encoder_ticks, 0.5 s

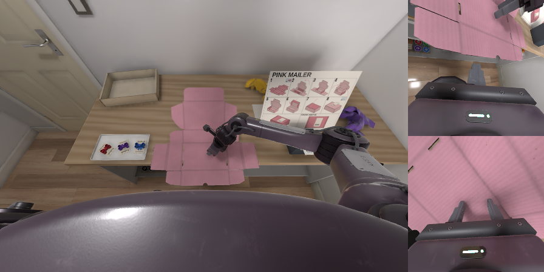R joints 53 32 -86 92 -55 -29 78, 436 -42 861, 15 24 -96, 84 -54 0, 52. L joints -2 56 -93 113 44 -13 64, 217 81 845, 62 -50 -61, -16 -84 52, 0. Torso joints 859. Base. Head 0 60. Camera 115 1 1554, 50 0 -87, 0 -100 0
2653,2415,1066,3098,1426,1719,2931,52,2025,2680,988,3337,2549,1905,2778,0,859,0,0,2048,2049,2730

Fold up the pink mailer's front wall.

2644,2411,1058,3082,1444,1721,2915,52,2022,2590,1007,3201,2525,1933,2816,0,858,0,0,2048,2049,2730
